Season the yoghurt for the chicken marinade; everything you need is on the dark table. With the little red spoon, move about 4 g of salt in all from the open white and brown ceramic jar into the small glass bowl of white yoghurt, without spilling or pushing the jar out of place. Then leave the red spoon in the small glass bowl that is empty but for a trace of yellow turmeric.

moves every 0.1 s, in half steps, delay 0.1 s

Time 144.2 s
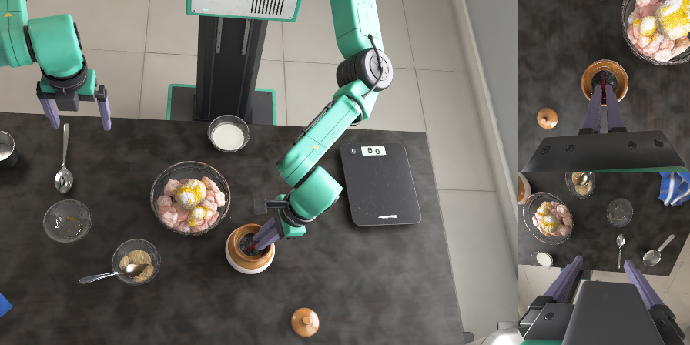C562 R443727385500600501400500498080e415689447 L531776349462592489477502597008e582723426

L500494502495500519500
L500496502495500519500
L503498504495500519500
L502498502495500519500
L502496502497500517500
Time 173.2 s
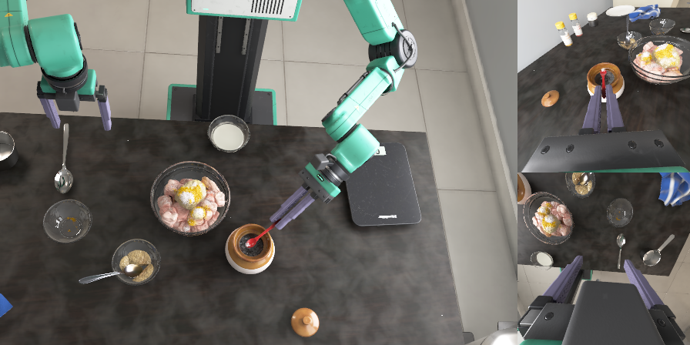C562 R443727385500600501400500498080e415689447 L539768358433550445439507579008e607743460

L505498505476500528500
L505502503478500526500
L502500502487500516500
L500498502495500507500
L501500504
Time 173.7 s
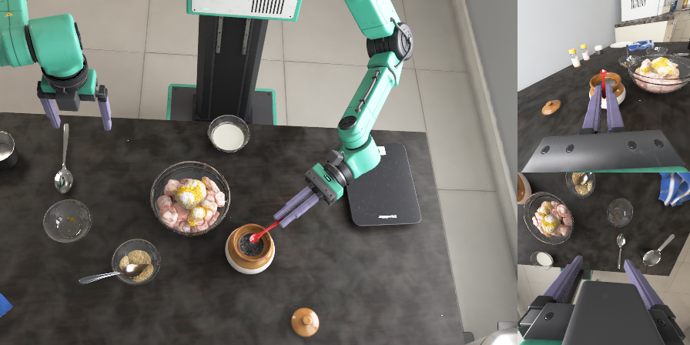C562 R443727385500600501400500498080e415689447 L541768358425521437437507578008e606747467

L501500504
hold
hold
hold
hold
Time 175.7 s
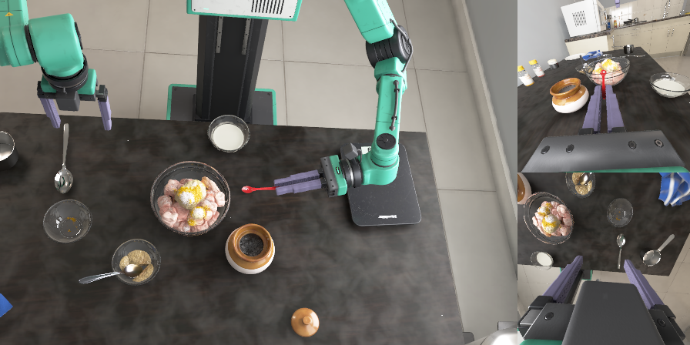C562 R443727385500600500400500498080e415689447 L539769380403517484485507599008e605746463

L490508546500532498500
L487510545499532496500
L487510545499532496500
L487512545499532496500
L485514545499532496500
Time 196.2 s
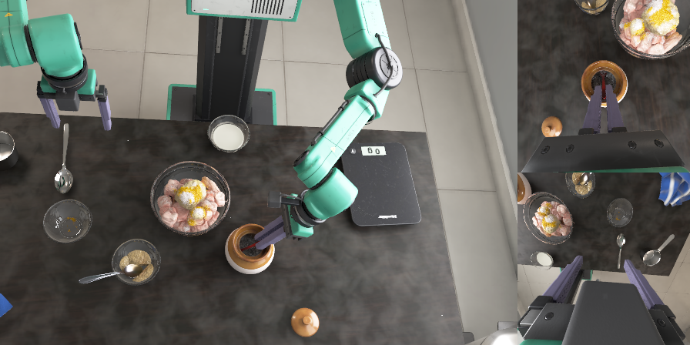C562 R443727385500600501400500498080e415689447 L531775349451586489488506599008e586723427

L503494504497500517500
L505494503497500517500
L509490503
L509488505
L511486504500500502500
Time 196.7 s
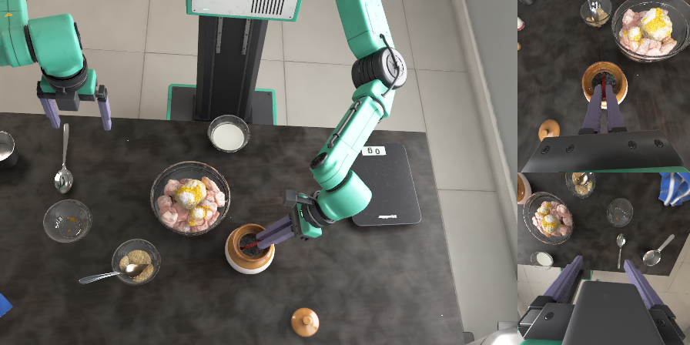C562 R443727385500600501400500498080e415689447 L532774349440579487487507599008e590726429

L513486506499500504500
L515488506499500506500
L515490506499500506500
L515494506499500508500
L515496506498500512500
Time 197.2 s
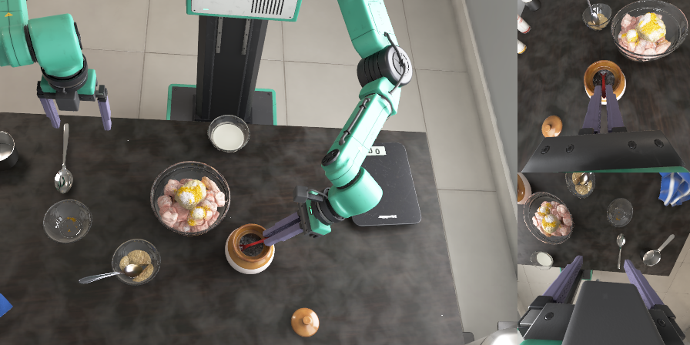C562 R443727385500600501400500498080e415689447 L535771350437576486487507599008e593726431

L517496505496500515500
L519494505496500515500
L515496506497500517500
L513494506497500519500
L511494504497500521500
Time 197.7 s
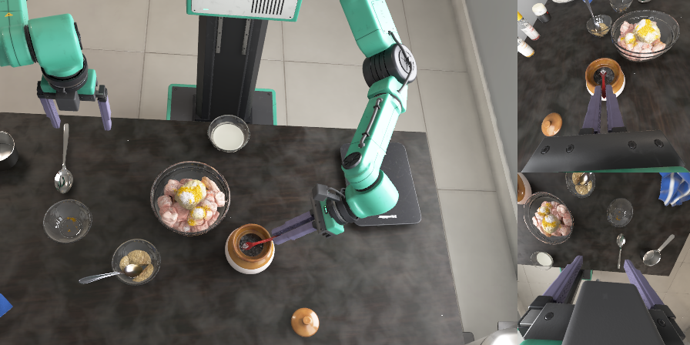C562 R443727385500600501400500498080e415689447 L539770351427567484486508599008e596728434

L511494504495500521500
L509492505494500527500
L511488504493500534500
L509490507492500536500
L509492505492500536500
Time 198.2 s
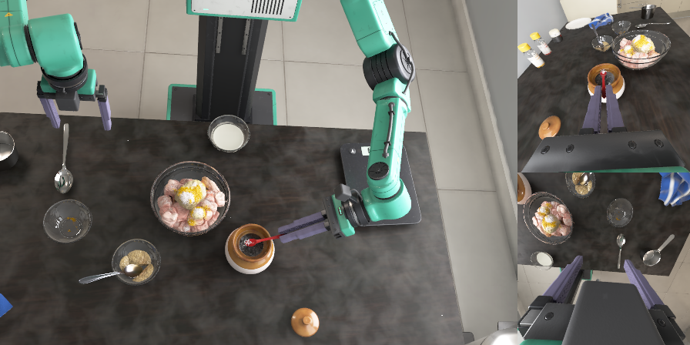C562 R443727385500600501400500498080e415689447 L542768351414547482484508598008e597731437

L509496503494502536500
L505502503495502533500
L499500504495500521500
L499498504
L501498504500500500500
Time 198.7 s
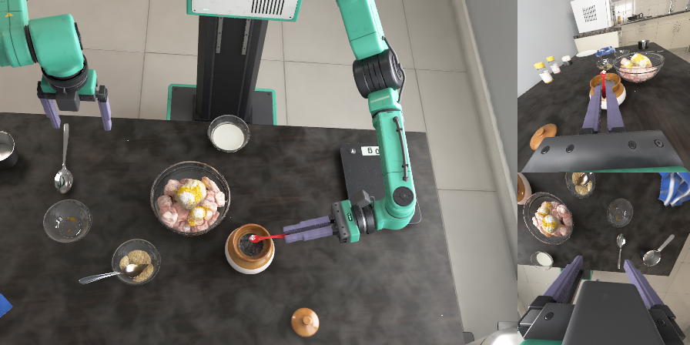C562 R443727385500600501400500498080e415689447 L544768351404519480482508598008e591732433

hold
L501498504
hold
hold
L499496508500502502500
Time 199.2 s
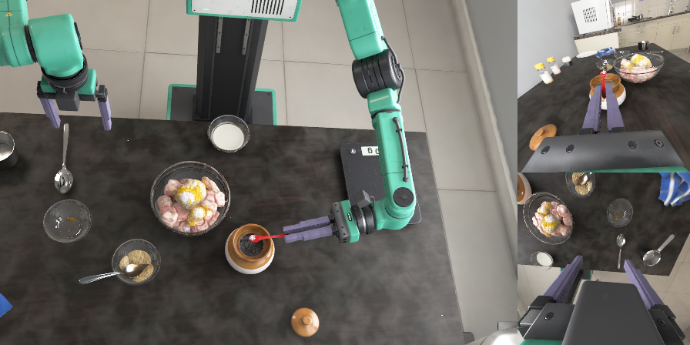C562 R443727385500600501400500498080e415689447 L544768351404519480482508598008e590732433

L498498514
L497498519498504502500
L498498525498508502500
L495498529498510502500
L493500534501512504500
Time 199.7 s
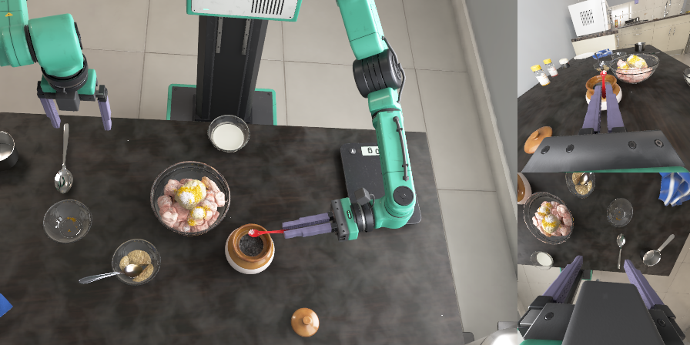C562 R443727385500600501400500498080e415689447 L543768355403517484486508599008e592734435

L492500540501514504500
L491498544500516502500e510504509
L490498550500518502500e512504512
L491498554500518502500e513508514
L491500556498520500500
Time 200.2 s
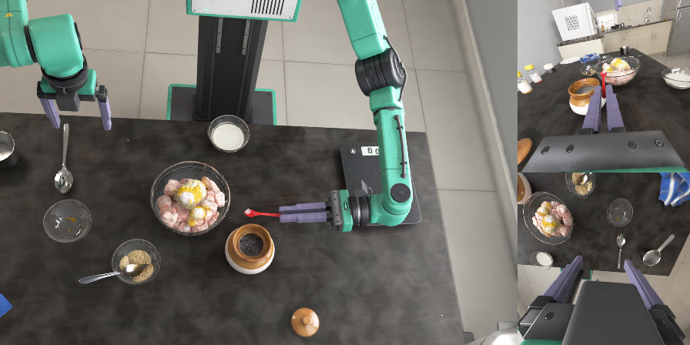C562 R443727385500600501400500498080e415689447 L541769365401515496498508600008e594735437

L489500557498520500500
L489500557500520500500
L489502555500520500500
L487504555500520500500
L487506555500520500500
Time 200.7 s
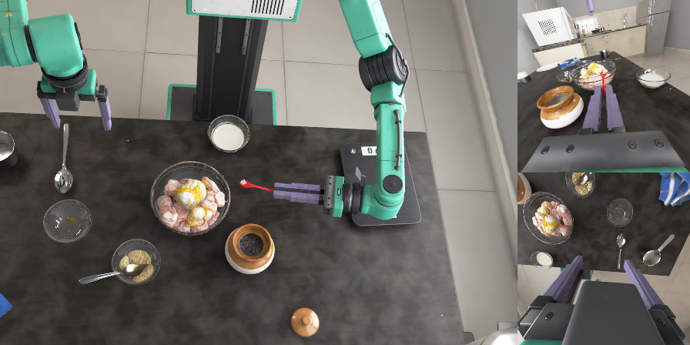C562 R443727385500600501400500498080e415689447 L538769379402515514515508598008e597738442

L487508555500520498500
L487510553500518498500
L487512553499518496500
L487512553499518496500
L487514553497518494500
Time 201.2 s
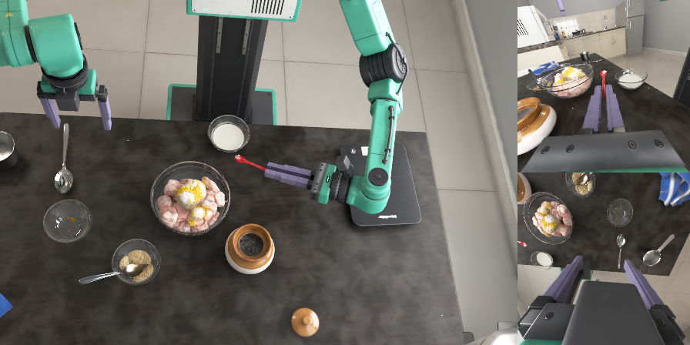C562 R443727385500600501400500498080e415689447 L534773394407518532534508594008e599741447

L487514553497518492500
L489512553494516489500
L488508551491514483500
L491504544488508476500
L495500533485502470500
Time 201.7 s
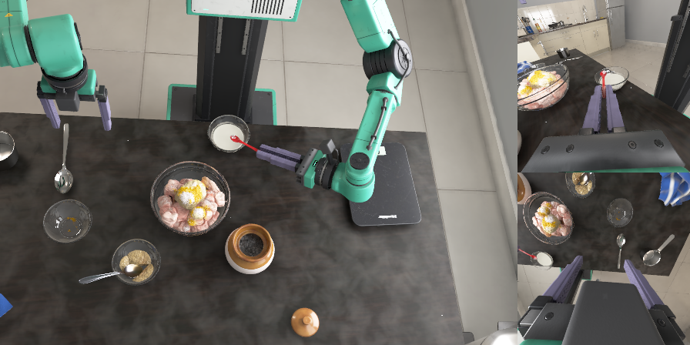C562 R443727385500600501400500498080e415689447 L531776407414528543547508588008e602742451

L497496521483500470500
L498492511483500470500
L497490505483500468500e520474497
L497488505483500468500
L497488505483500468500
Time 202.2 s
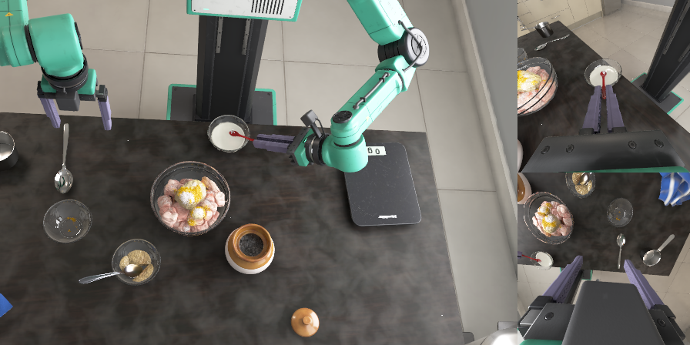C562 R443727385500600501400500498080e415689447 L530775412427557537550508586008e610736455

L495488505485500468500
L493486505485500468500
L491484508483500468500
L489484508483500468500
L489482508483500468500
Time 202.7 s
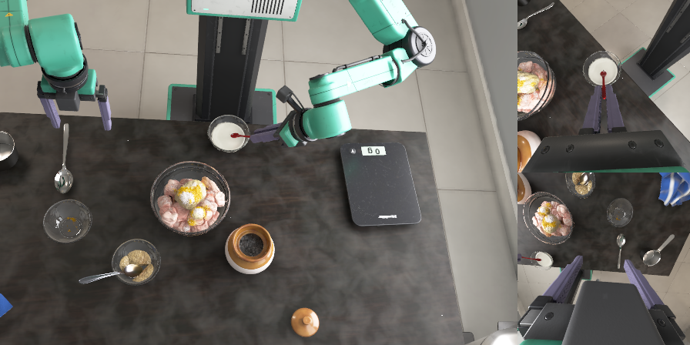C562 R443727385500600501400500498080e415689447 L528772413448581526552506585008e611732451

L487482508483500468500
L488484510483500468500
L486486511483500468500
L486486511483500470500
L487488508485500474500e463488462
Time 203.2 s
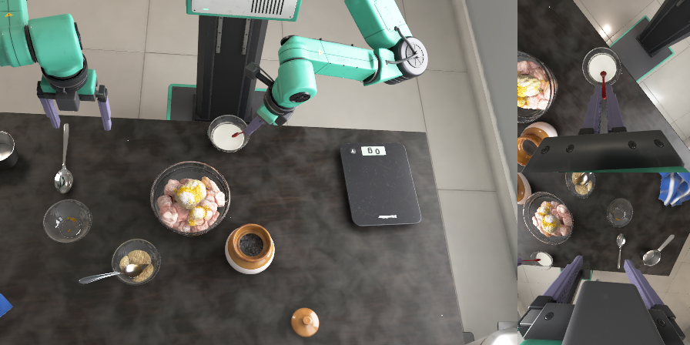C562 R443727385500600501400500498080e415689447 L524767415477597509554505584008e601731439

L491492508491500481500e472484468
L497496505496502490500e485490482
hold
L502498502500500500500
hold
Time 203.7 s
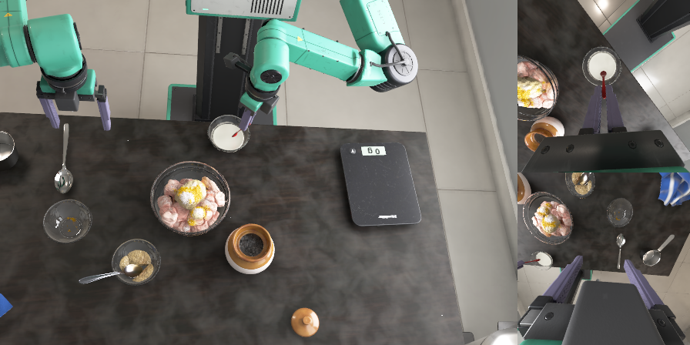C562 R443727385500600501400500498080e415689447 L522766416489599503555503584008e597729435

hold
L504492501503500508500
L508482499507500515500
L511472492512500522500
L513466484515498530500
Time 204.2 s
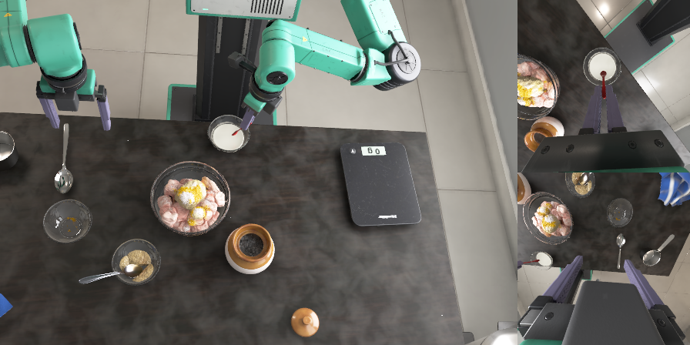C562 R443727385500600501400500498080e415689447 L523764416484599506554504584008e600728437

L516468465515494532500
L517472446515490532500
L518474438513484530500
L518478440511480527500
L519480442508476523500
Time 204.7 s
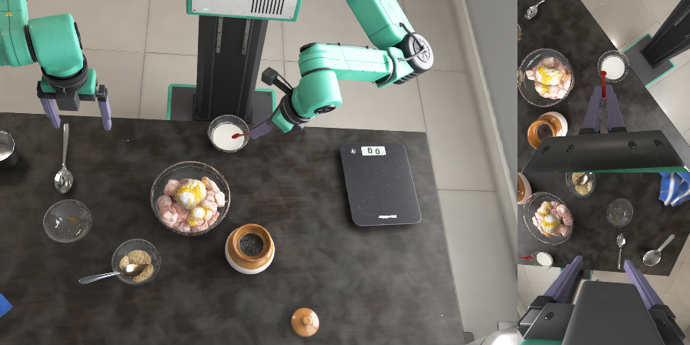C562 R443727385500600500400500498080e415689447 L527756404456588517546506588008e606727441

L517482442506472521500
L517490442505470517500
L514498439502468514500
L512502437500466512500
L509504436500464510500
